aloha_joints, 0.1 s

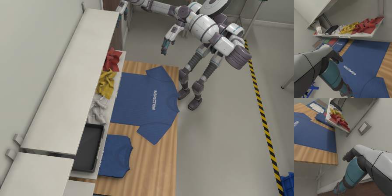R joints 41 75 33 114 82 -93 5, 580 -564 1066, 4 -5 -100, 98 20 3, 105, tips 21 -4 154, 30 120 156, 6 124 154. L joints 153 28 -81 119 85 -104 99, 592 -36 1151, 0 0 -100, -99 -17 0, 108, tips 22 5 154, 30 -122 155, 6 -124 154. Torso joints 291. Base. Camera 1596 662 2194, -45 -38 -81, -71 70 7
[2.674, 0.487, -1.412, 2.085, 1.487, -1.812, 1.721, 0.91, 0.022, 0.005, 0.154, 0.030, -0.122, 0.155, 0.006, -0.124, 0.154, 0.724, 1.304, 0.571, 1.990, 1.433, -1.624, 0.081, 0.88, 0.021, -0.004, 0.154, 0.030, 0.120, 0.156, 0.006, 0.124, 0.154, 0.291, 0.000, 0.000, 0.000]

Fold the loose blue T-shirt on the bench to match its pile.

[2.640, 0.512, -1.456, 2.151, 1.445, -1.820, 1.809, 0.86, 0.022, 0.003, 0.153, 0.030, -0.121, 0.154, 0.006, -0.121, 0.154, 0.699, 1.262, 0.524, 2.006, 1.403, -1.559, 0.011, 0.86, 0.021, -0.003, 0.154, 0.030, 0.123, 0.154, 0.006, 0.119, 0.154, 0.291, 0.000, 0.000, 0.000]
